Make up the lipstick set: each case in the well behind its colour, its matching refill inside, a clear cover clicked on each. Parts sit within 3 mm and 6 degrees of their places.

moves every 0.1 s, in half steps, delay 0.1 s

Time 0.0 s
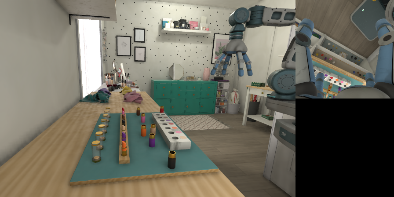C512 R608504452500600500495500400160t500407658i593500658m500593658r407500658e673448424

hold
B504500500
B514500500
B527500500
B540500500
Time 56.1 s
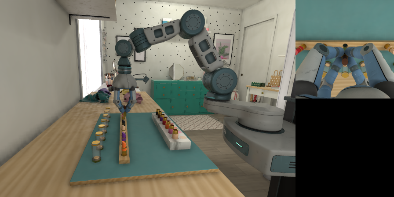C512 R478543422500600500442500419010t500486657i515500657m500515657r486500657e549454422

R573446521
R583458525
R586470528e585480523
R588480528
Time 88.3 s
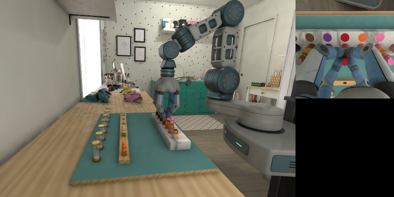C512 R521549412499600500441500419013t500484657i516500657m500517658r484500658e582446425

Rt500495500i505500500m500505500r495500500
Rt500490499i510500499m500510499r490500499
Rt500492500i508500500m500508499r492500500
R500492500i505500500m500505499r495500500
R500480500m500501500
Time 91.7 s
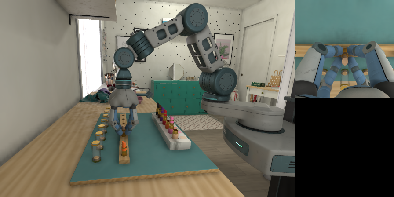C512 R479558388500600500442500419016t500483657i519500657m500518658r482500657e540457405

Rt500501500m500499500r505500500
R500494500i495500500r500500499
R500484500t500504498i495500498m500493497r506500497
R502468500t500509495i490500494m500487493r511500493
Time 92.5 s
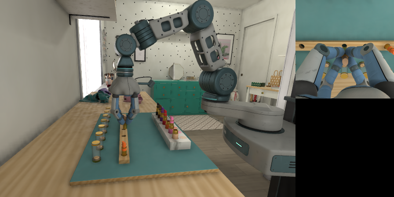C512 R483544387499600500441500419010t500486657i515500657m500515658r486500657e548453407

R570434486t500509495i488500493m500485492r513500493
R582448482t500510495i486500492m500484491r515500492
R591460480
R593472478i487500493
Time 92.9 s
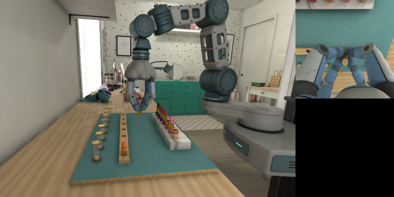C512 R497533385499600500441499419010t500486657i515500657m500515657r486500657e560448410

R596482477m500484492
R595492479
R589500479
R574506483
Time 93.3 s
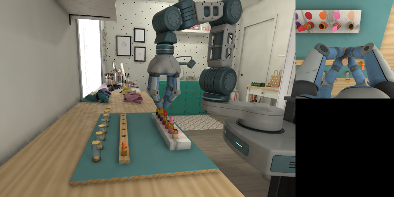C512 R518530380499600500441499419010t500486657i515500657m500515658r486500657e578446418

R555510486
R536510492
hold
hold
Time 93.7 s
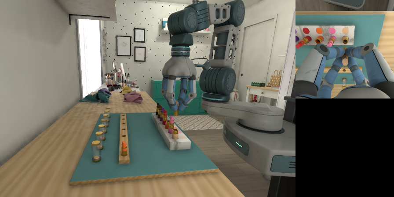C512 R527531378499600500442500419010t500486657i515500657m500515658r486500657e582447421

hold
R500518500498500500500
R500536500
R500552500498500500500
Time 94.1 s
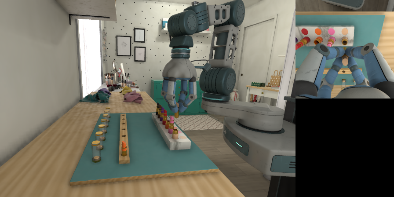C512 R527535378500600499441499419010t500486657i515500657m500515658r486500657e581446420

R500556500
R500546500
R500534500500500502500
R500530500
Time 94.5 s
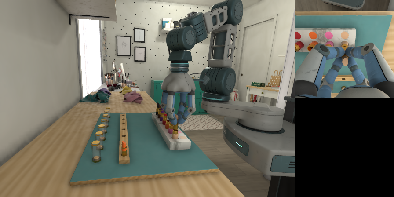C512 R527544378500600499441499419010t500486657i515500657m500515658r486500657e578446418

R500530500
R500520500
hold
hold
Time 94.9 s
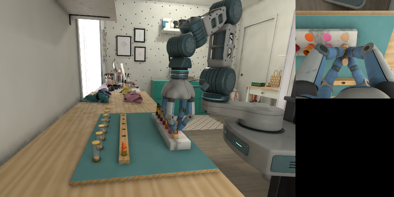C512 R527549378499600499442498419010t500486657i515500657m500515658r486500657e576446416

hold
Rt500505498i493500497m500492496r507500497
R500500500t500501500i500500501m500501500r499500500
Rt500498500i502500500m500502500r498500500
R500500500t500496500i504500500m500504500r496500500
Rt500490499i509500499m500509499r491500499
Rt500490500i510500500r491500500
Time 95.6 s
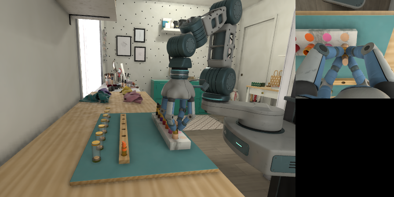C512 R527549378499600499442498419014t500484657i517500657m500517658r484500657e576446416

Rt500494500i505500500m500506500r494500500
R500494500
R500482500
R498464500
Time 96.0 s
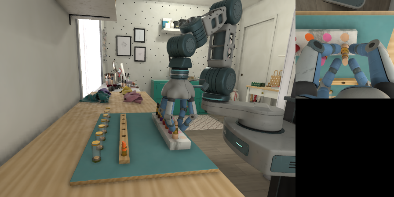C512 R527548378499600499442498419031t500475657i524500657m500525657r476500657e577446417

R496444499
R481438491m500499500
R456446476
R431464463502500498500
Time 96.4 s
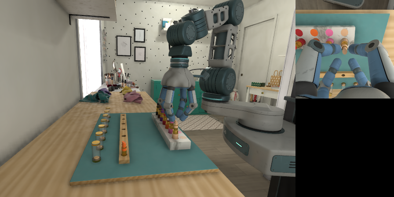C512 R524536377499600498441498419030t500476657i524500657m500525658r476500657e578446417

R418484457
R416500456
R416512456
R416522456
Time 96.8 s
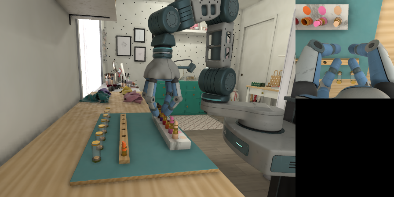C512 R510533369500600499442500419030t500476657i524500657m500524657r476500657e567447408

R418532457
R424538460
R433544464
R448546472
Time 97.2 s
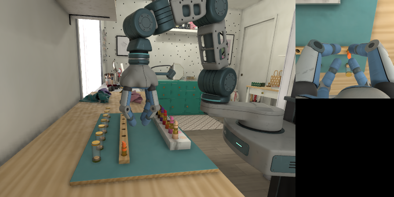C512 R493539360500600500442500419030t500476657i524500657m500524657r476500657e551451396

R465542481500500500500
R481530491
R493516495500500502500
hold
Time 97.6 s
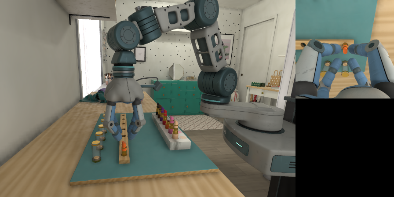C512 R485547356501600500442501419030t500476657i524500657m500524657r476500657e542455390

R500500500
hold
hold
hold
R502510502
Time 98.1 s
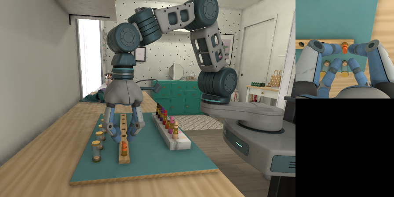C512 R484548356500600500442500419030t500476657i524500657m500524657r476500657e542455390

R502522502
R502536500e488514500
R500544500t500504500i496500500m500495500r504500500
R500540500
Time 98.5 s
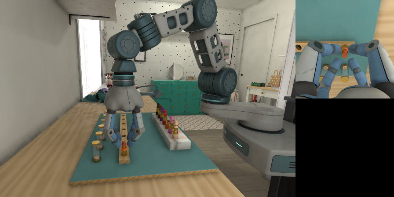C512 R485553356500600500442500419030t500476657i524500657m500524657r476500657e541456390

R500528500t500504500m500495500
Rt500504500i496500500m500495500r504500500
R500504500t500504500i496500500m500495500r504500500
Rt500504500m500495500r504500500
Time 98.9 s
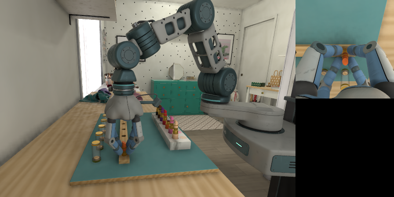C512 R485558356500600500441500419017t500482657i519500657m500517658r481500657e539458389

Rt500504500i496500500m500495500r504500500
Rt500504500i496500500m500495499r504500500
R500492500t500499500i496500500m500500499r504500500
R500482500i501500500m500500499r502500500
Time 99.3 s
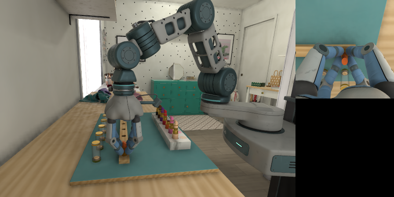C512 R485558356500600500442500419012t500484658i516500658m500515658r485500658e539458389

R502468502t500505497i495500497m500492496r505500497
R503450505t500509496i489500494m500486494r511500494
R512434514t500512495i484500492m500482492r515500492
R526426527
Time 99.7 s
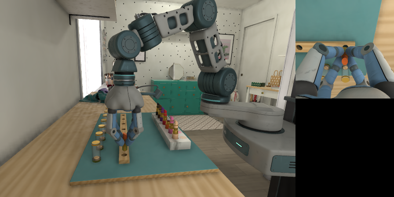C512 R485550357500600500442499419010t500485657i516500657m500514657r486500657e541456390

R539428544m500484491
R549438558t500510495r513500493
R555452565
R559464570
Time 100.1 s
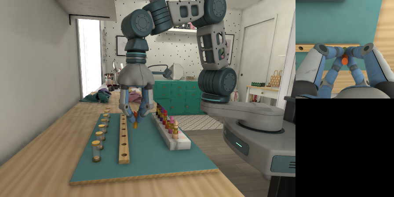C512 R494536366499600499442499419009t500485657i515500657m500513658r486500657e552450399

R560472572
R564478575
R564484575
R564490575
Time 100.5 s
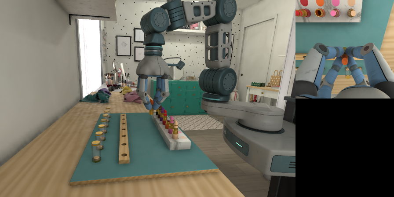C512 R506531381499600499442499419009t500485657i515500657m500513657r486500657e567447411

R562498572
R559502568
R549506556
R535508541
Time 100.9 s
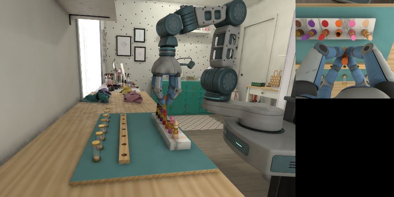C512 R519530396499600499442499419009t500485657i515500657m500513657r486500657e583446422

R522508526
hold
R502502502
hold
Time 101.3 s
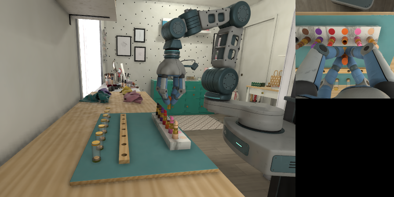C512 R523531401500600499441499419009t500485657i515500657m500513657r486500657e589447425

hold
R500516500
R498534500500500498500
R498552500
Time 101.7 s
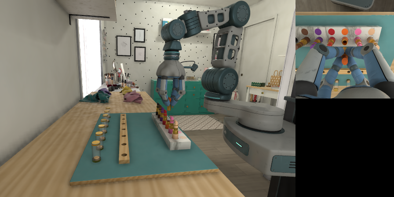C512 R523535401500600500442500419009t500485657i515500657m500513657r486500657e587447424

R500558500
R500546500
R500532500m500483490r512500493
R500528500
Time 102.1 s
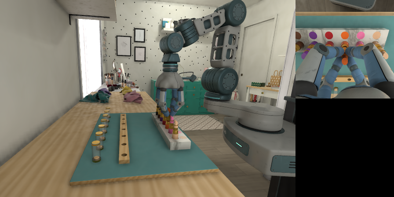C512 R523544401501600500442501419009t500485657i515500657m500513657r486500657e583446423

R500530500
R500520500
R500508500
hold
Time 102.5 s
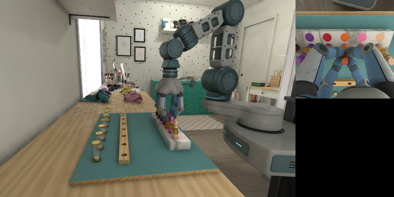C512 R523549401501600500442500419009t500485657i515500657m500513657r486500657e580446422

hold
R500500500t500505498i493500497m500491496r506500497
Rt500500501i500500501m500500501r500500501
Rt500498500i502500500m500502500r498500500
Rt500496500i504500500m500504500r496500500
Rt500491499i508500499m500510499r491500499
Rt500491499i509500499m500510499r491500500
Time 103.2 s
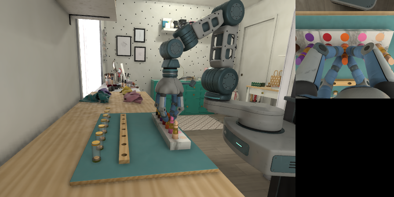C512 R523549400501600500442500419016t500482657i518500658m500516658r483500657e580446422

Rt500495500i505500500m500507500
R502492500m500503500
R500480500
R498462500
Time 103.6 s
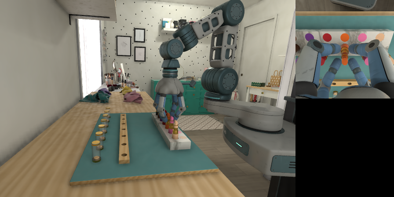C512 R523548401501600500442500419030t500475657i525500657m500524657r476500657e581446422

R494442497
R482434485t500496500i504500500m500504500r496500500
R458442464
R434462448
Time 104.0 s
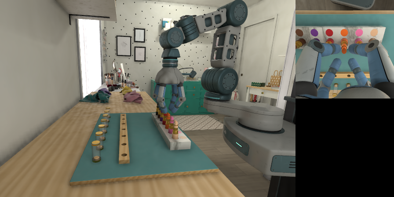C512 R521537399500600500441500419031t500475657i525500657m500525657r475500657e584446423

R424482438
R420496435
R421506433
R421514433
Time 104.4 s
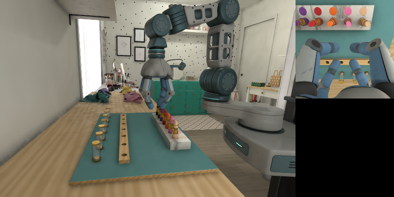C512 R505532386501600500441501419038t500471657i528500657m500528657r472500657e565447411

R422518435
R422520437499500504500e423524452
R422524437e425530452
R424528436
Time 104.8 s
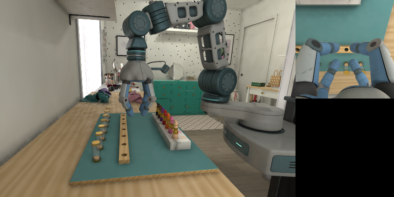C512 R490535374501600500441501419038t500471657i528500657m500528657r471500657e552450403

R422530435
R426532438
R433534445
R443532453
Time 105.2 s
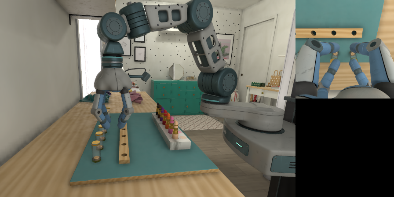C512 R474541361501600500441501419038t500471657i528500657m500528657r471500657e537458391

R457528466
R473520479
R489510492
hold
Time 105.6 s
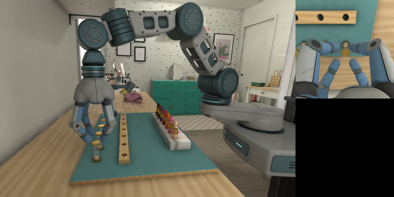C512 R465547353501600500441500419038t500471657i528500657m500528657r471500657e528465383

R500500500
hold
R500502500
R502510502
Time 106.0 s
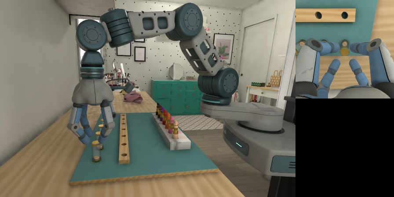C512 R465548352500600500441500419038t500471657i528500657m500528657r471500657e528465383

R502518502
R500524500
R500524498t500504500i495500500m500495500r504500500
R500524500
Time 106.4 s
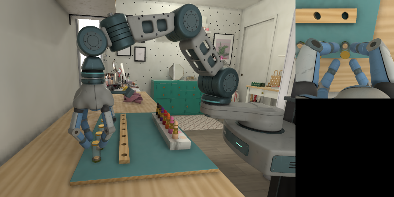C512 R465552353500600500441500419037t500472657i528500657m500528657r472500657e527466383

R500522500t500505500i495500500m500495500r504500500
R500514500t500505500i495500500m500495500r504500500
Rt500505500i495500500m500495500r504500500
Rt500505500i495500500m500495500r504500500
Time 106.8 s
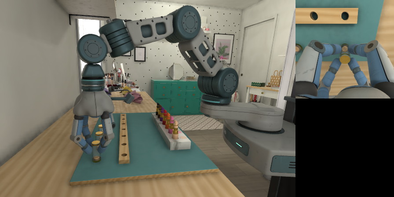C512 R465555353500600500441500419024t500478657i522500657m500522658r477500657e526467383

Rt500505500i495500500m500495500r504500500
Rt500499500i499500500m500499500r504500500
R500494500t500501499i498500499m500498499r501500500
R500484500t500505497i492500496m500491496r506500497
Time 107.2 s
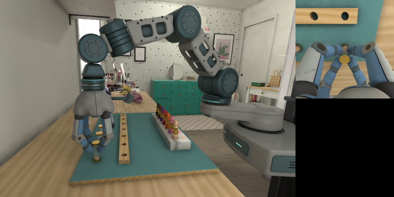C512 R465555353500600500441500419022t500479658i520500658m500520658r479500658e527467383

R502466500t500511496i485500493m500485493r512500494
R506446503t500510496
R519430507r512500494
R542422518t500508496m500486493
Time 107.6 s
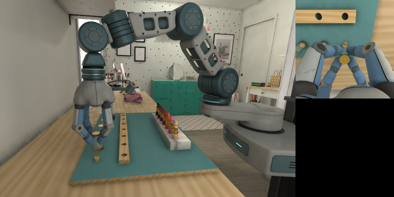C512 R466547353500600500441499419019t500481657i518500657m500519658r480500657e528465383

R564426526t500509496m500485493r513500494
R581438533i486500493m500484492r513500493
R589452536t500510495i484500492m500482491r515500492
R595462539t500512494i482500490m500481489r517500491
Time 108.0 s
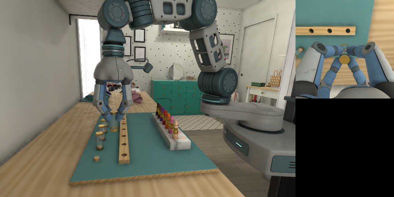C512 R480533358499600499442499419019t500481657i518500657m500519658r480500657e541455390

R598470542m500481490
R600478542
R602486543
R602492541
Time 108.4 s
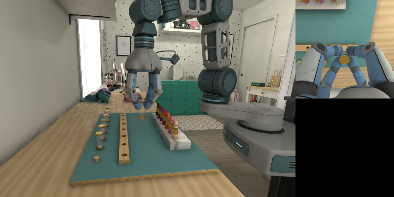C512 R503526368499600499442499419018t500482657i518500657m500519657r481500657e564447405

R598496540e576492564
R593500537
R579506535
R561510525
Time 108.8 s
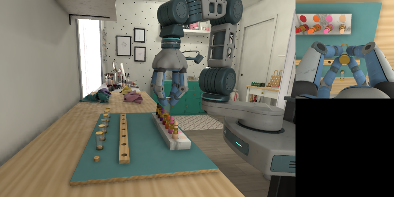C512 R522526376499600499441499419018t500482657i518500657m500519657r481500657e579446418

R538510515
R517506507t500509496i485500493m500484492r514500493
Rt500508496i488500494m500486493r511500494
R500500500
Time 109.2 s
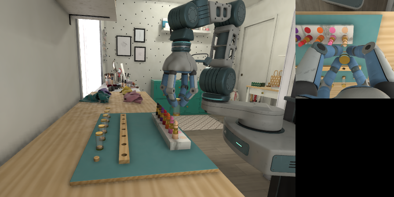C512 R527528378500600500442499419019t500481657i518500657m500519658r480500657e583447421

hold
R500502500
R500516500
R502534500
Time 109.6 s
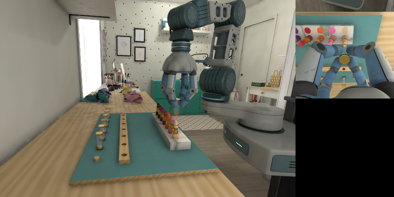C512 R527529378500600500441500419019t500481657i518500657m500519658r480500656e582447421

R502552500
R500562500i487500494r513500495
R500552500t500510496i485500493m500484492r514500494
R500534500t500511495i483500491m500482490r516500492
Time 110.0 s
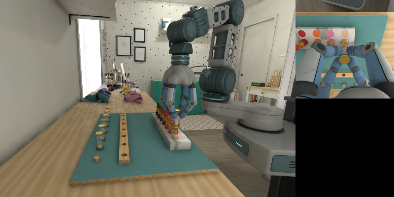C512 R527539378500600500441500419019t500481657i518500657m500519658r480500657e580446419

R500522500i482500491m500481490r517500491
R500520500
R500514500t500508497i488500494m500487494r511500495
hold
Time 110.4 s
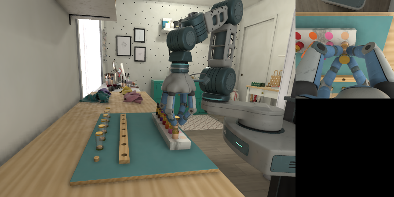C512 R527544378500600500442500419018t500481657i518500657m500519657r481500657e578446417

Rt500509496i486500493m500485493r513500494
Rt500511495i484500492m500483491r515500492
Rt500512494i482500491m500481490r517500491
R500508500
R500520500
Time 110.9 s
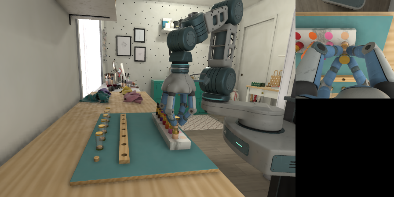C512 R527544378500600500441499419018t500482657i518500657m500519657r481500657e578446417

R502526500
R502528502
R502528502
hold
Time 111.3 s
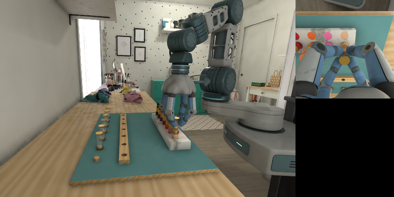C512 R527545378499600499441499419018t500482656i517500657m500519657r481500656e577446417

R502520502
R502502502
R502490502
R500486502
R500486502
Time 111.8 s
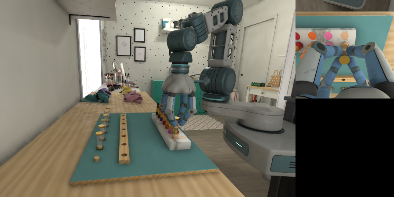C512 R527544378500600500442500419018t500482657i518500657m500519657r480500656e578446418

R500492500
hold
hold
hold
